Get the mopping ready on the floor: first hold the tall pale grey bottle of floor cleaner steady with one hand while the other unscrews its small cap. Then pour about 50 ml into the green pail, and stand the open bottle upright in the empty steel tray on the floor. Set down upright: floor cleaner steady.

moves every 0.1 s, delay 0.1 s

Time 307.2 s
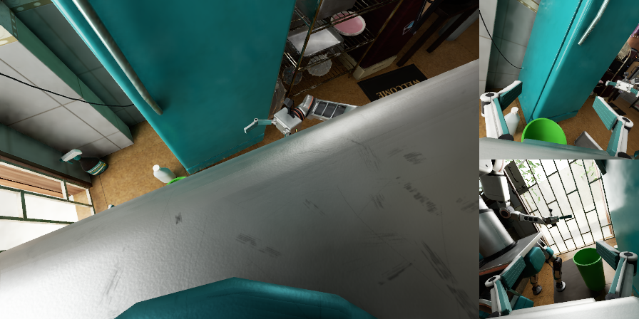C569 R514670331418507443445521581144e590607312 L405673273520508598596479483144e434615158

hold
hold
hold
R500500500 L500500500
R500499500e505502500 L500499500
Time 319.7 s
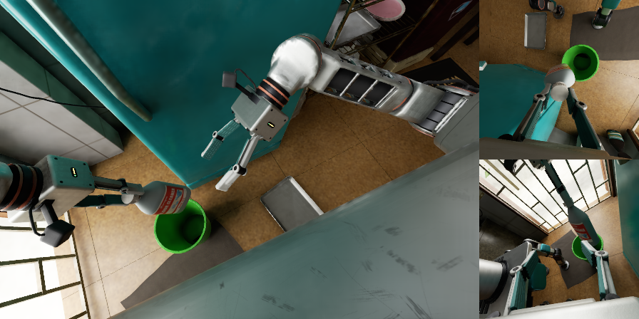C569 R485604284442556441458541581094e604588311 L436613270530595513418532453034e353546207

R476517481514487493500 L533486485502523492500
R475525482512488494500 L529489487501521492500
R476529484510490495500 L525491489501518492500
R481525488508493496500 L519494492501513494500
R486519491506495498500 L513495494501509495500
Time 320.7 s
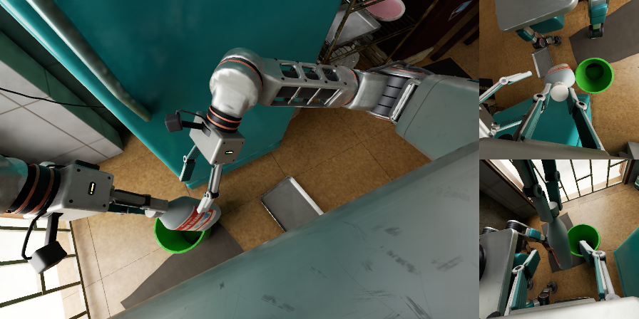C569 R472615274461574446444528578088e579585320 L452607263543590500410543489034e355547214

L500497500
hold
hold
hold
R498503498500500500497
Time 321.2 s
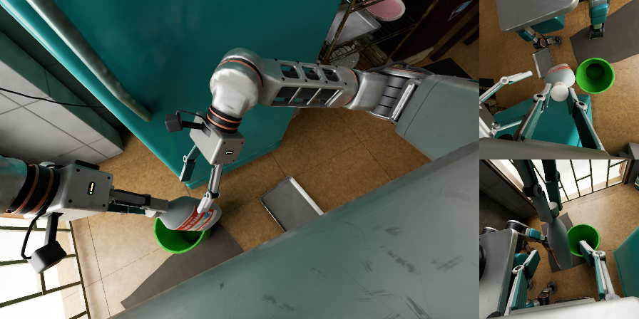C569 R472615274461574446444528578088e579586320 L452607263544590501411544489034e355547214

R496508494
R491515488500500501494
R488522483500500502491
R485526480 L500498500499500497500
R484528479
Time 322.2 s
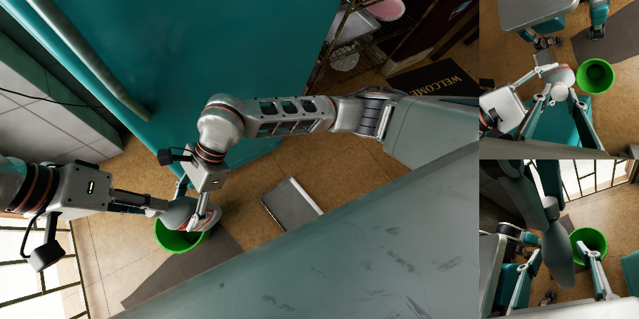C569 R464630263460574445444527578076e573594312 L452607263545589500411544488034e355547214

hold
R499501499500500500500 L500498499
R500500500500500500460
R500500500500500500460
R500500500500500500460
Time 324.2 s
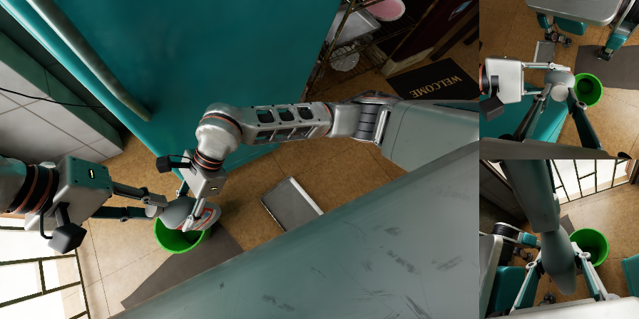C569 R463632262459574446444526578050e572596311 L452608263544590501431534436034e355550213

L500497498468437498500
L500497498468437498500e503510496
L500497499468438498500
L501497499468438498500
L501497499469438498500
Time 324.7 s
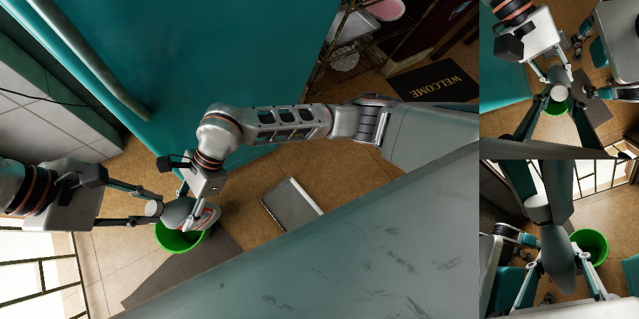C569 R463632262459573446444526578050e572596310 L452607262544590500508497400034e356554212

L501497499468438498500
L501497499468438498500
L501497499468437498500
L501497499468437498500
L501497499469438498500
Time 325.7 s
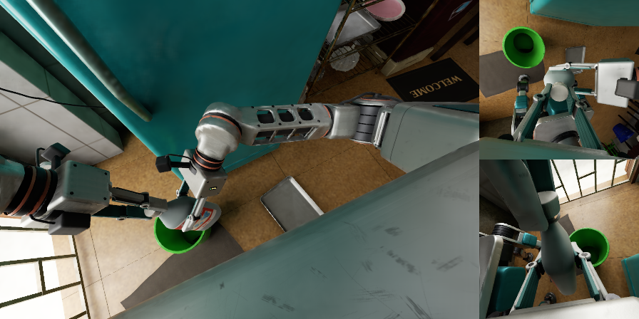C569 R463632262459574446444527578050e572596310 L452607262544590500581460543034e360566210

L501497501468438498500
L501497501468438498500
L500497501469438498500
L500498501471443499500
L500497501474449499500
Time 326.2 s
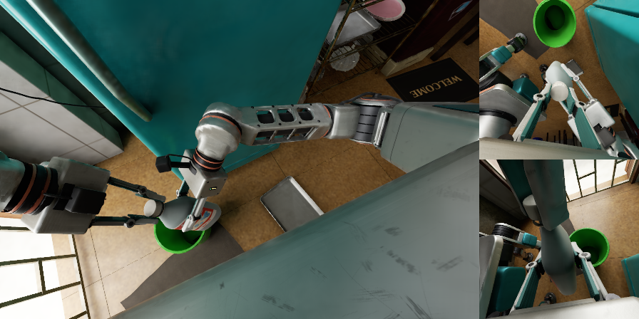C569 R463632262459574446444527578050e572596310 L453606262545589499514494599034e363574209

L499496500479459499500
L498495500484469498500
L498496500490481500500
hold
hold
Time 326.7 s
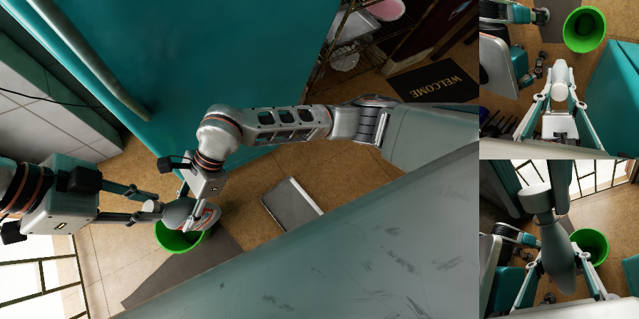C569 R463632261459574446444526579050e572597310 L452605263546589500460521589034e366579208

L500500500500499500500
hold
hold
hold
L499498500
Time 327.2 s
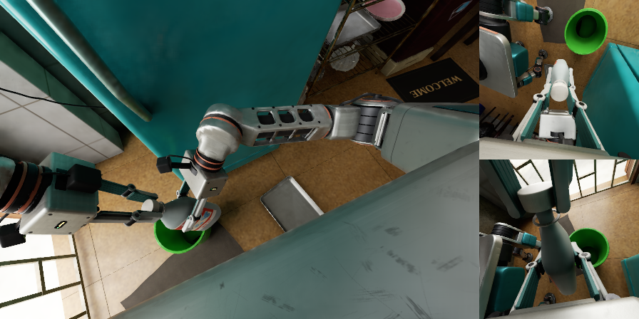C569 R463632261459573446444526579050e572597310 L452605263546589500458522588034e366579208

L498495499
L495492498500502499500
L492490496500504499500
R500501502501501498500 L488490492500509498500
R499504504502501497500 L485492488500513497500
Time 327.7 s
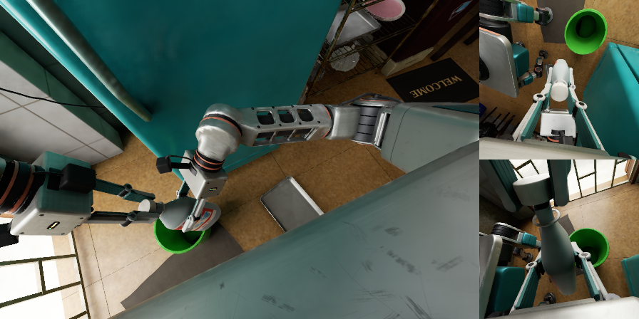C569 R463632261459574446444526578050e572597310 L451603262547588499459523588034e365578208

R498511506505502494500 L483495483500517495500
R498518508507503491500 L482497481500519494500
R499527509510504488500 L481499479500521494500
R501535511513505485500 L480499478500522494500
R507543510514506484500 L480499478500523494500
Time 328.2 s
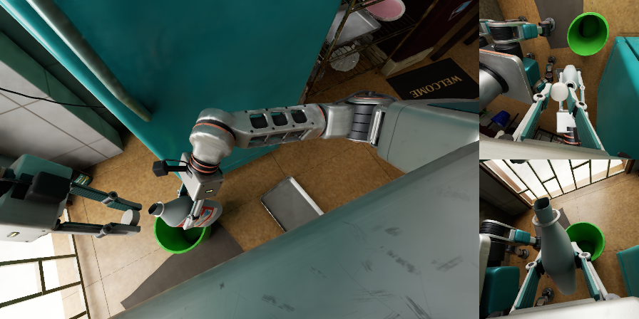C569 R462638263464580453448525582050e568595311 L444601256551585489481524595034e361572201

R512547509515506483500 L481499478501522494500
R517548506514506483500 L482500480501521494500
R520546504513505483500e476491504 L484500482500518495500
R521542503512504482500e472486507 L487500486500514496500
R520536502510503482500e466481509 L491500490500510498500
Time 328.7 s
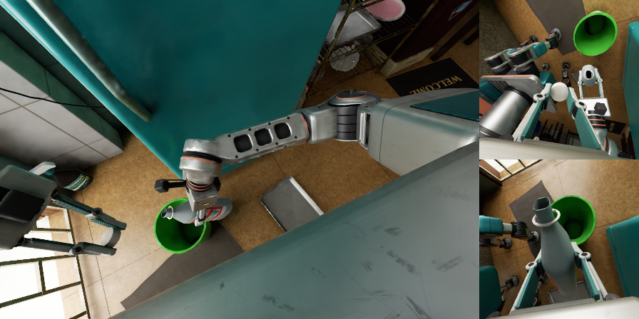C569 R467657266481594472460519590050e559594311 L437601248552581474512523597034e357566196

R517529503508502481500e461479508 L495500494500506499500
R514522503507501481500e458478505
R511516504506500482500e459481500
R509512503505500483500
R507509502504500485500
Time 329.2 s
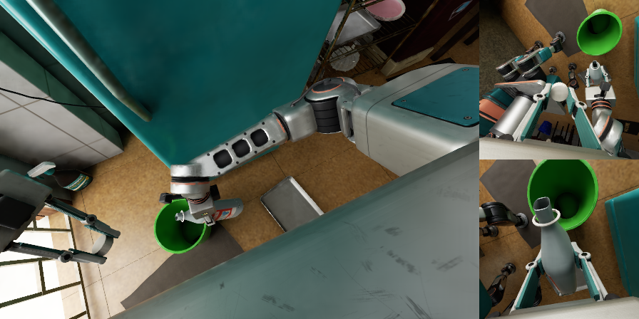C569 R473670267504599483467517593050e545587313 L434601245551580469521523595034e356564195

R506508501503500487500
R504506501503500489500
R503504501502500491500
R502503500502500493500
R502501500502500494500
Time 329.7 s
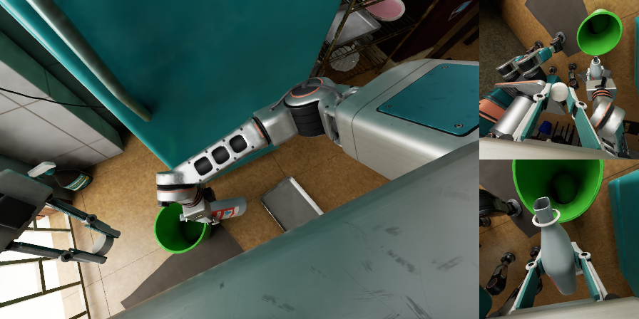C569 R475675268521597488470518594050e534585310 L434601245551580469521523595034e356564195

R501500500
R500499500501500496500
hold
hold
hold
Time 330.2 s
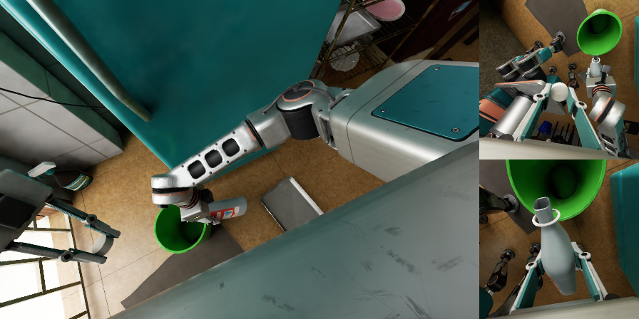C569 R476676268526596489471518594050e531584308 L434601245551580469521523595034e356564195

hold
R501499500500500498500
R501500500501500497500
R501501500501500495500
R501500500501500495500
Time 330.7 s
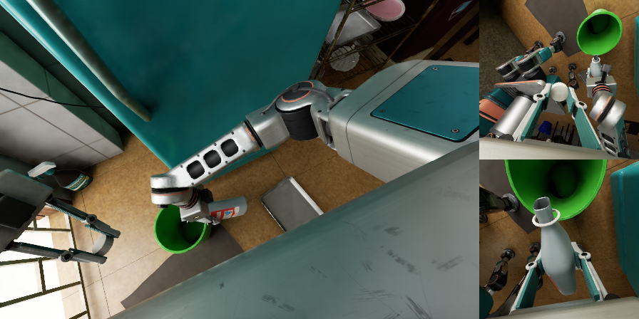C569 R476676268527596489471519594050e530584308 L434601245551580469521523595034e356564195

R500499500501500496500
hold
R500498500
hold
hold
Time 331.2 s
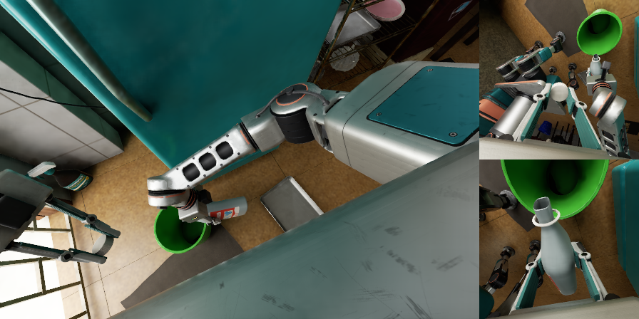C569 R476677268531595490472519594050e528584306 L434601245551580469521523595034e356564195

R500499500501500498500
R500500500501500496500
R501501500501500495500
R501501501501500495500
R501500501501500496500
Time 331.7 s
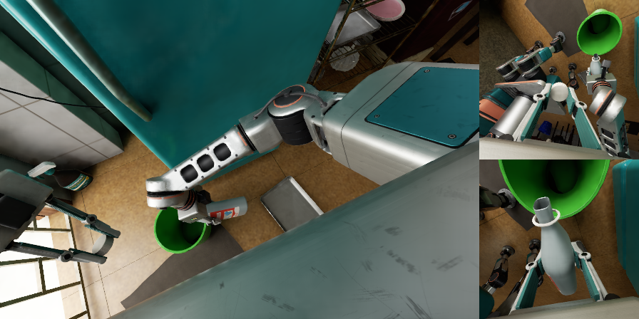C569 R477678268533594491472519594050e526584305 L434601245551580469521523595034e356564195

R500498500
hold
hold
hold
hold
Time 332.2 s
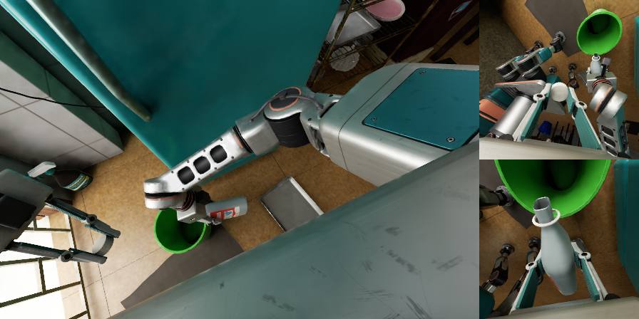C569 R477678268536593492473519594050e525584304 L434601245551580469521523595034e356564195

hold
hold
R500499500501500498500
R500500500501500496500
R500501500501500495500
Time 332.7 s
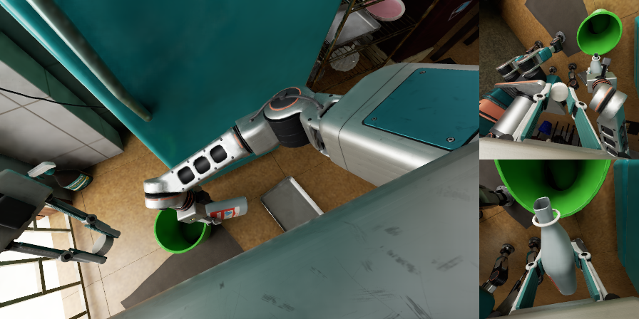C569 R477678268536593492473519594050e525584304 L434601245551580469521523595034e356564195

R500500500501500495500
hold
hold
R500498500
hold
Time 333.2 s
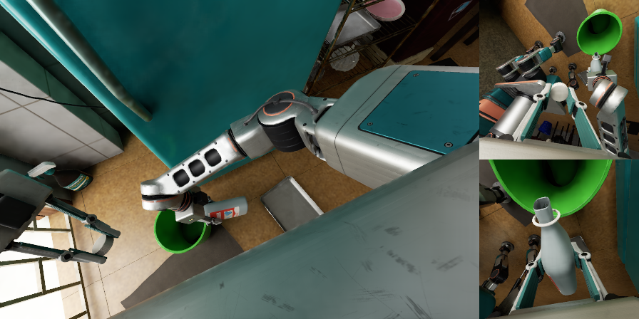C569 R477679268540591493474519595050e522584301 L434601245551580469521523595034e356564195

hold
hold
hold
hold
hold
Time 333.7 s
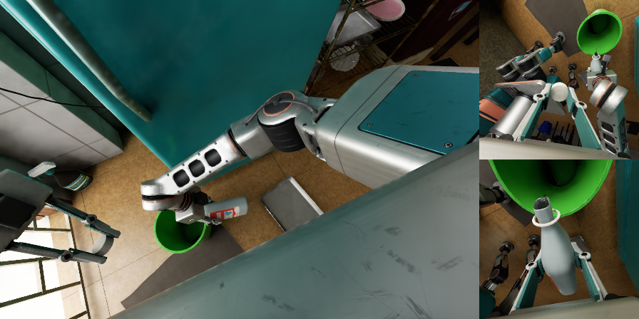C569 R477679268540591493474519595050e522584301 L434601245551580469521523595034e356564195

hold
hold
hold
hold
hold
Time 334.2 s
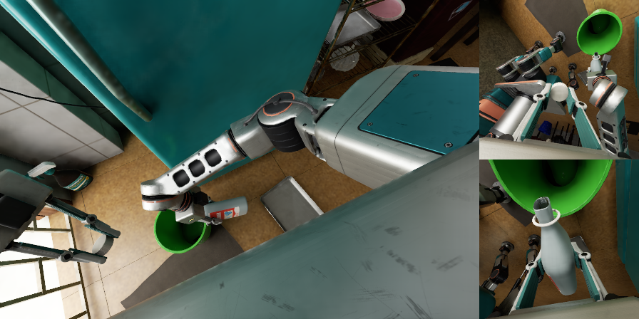C569 R477679268540591493474519595050e522584301 L434601245551580469521523595034e356564195

hold
hold
hold
hold
hold
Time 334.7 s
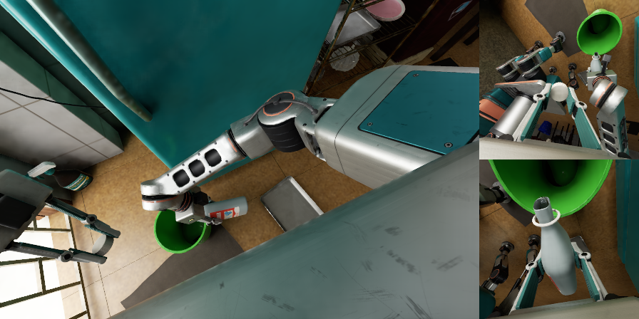C569 R477679268540591493474519595050e522584301 L434601245551580469521523595034e356564195

Re500504497
Re503508496
R500498500e504511494
R500498501501500498500
R500498501501500496500
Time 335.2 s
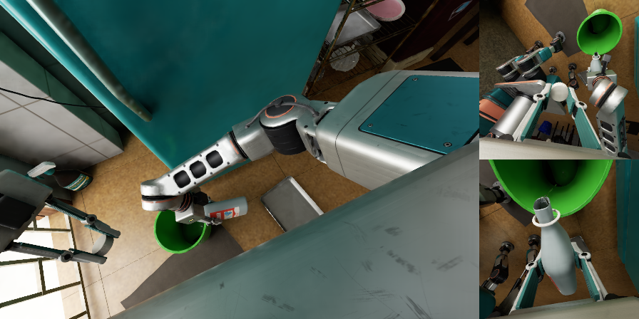C569 R477679268540591493474519595050e523586300 L434601245551580469521523595034e356564195

R500497500501500495500
R500495500501500494500
R500494500501500495500
R500493501502500495500
R500494500501500496500
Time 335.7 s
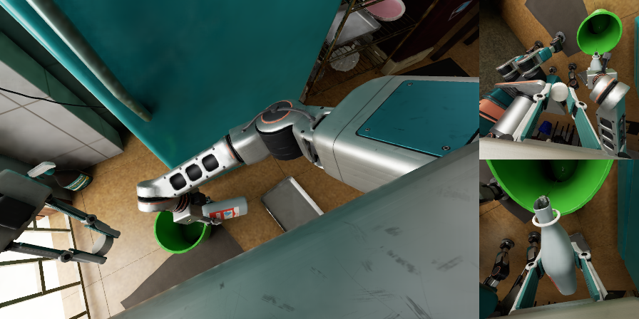C569 R477679268545589494475519595050e520586298 L434601245551580469521523595034e356564195

R500496499501500497500
R500497500
hold
hold
hold
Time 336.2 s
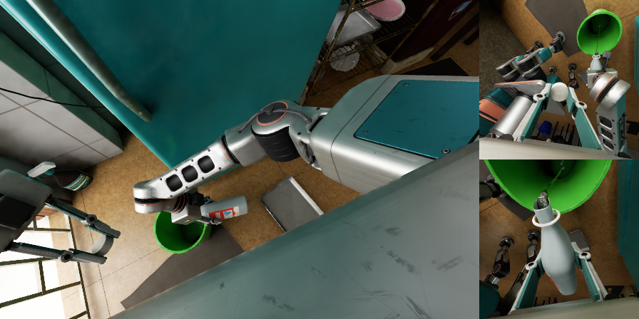C569 R477678269548588495475519595050e519585297 L434601245551580469521523595034e356564195

hold
hold
hold
hold
hold
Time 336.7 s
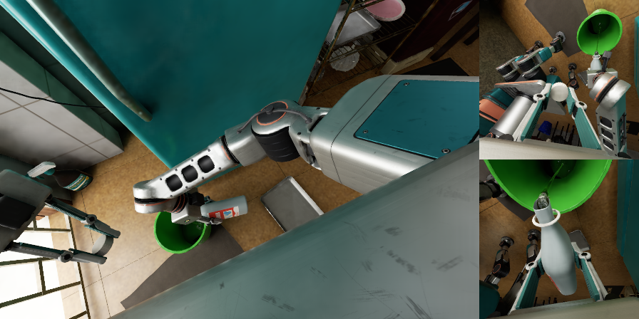C569 R477678269548588495475519595050e519585297 L434601245551580469521523595034e356564195

hold
hold
hold
hold
hold
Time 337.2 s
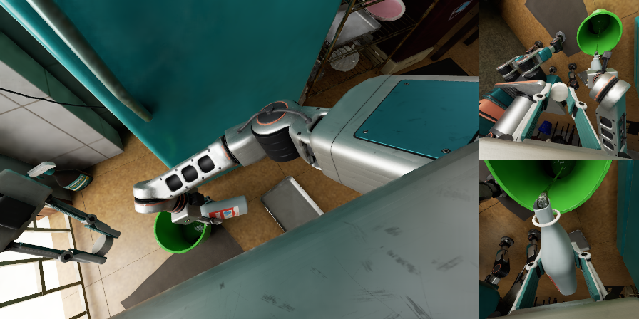C569 R477678269548588495475519595050e519585297 L434601245551580469521523595034e356564195

hold
hold
hold
hold
hold
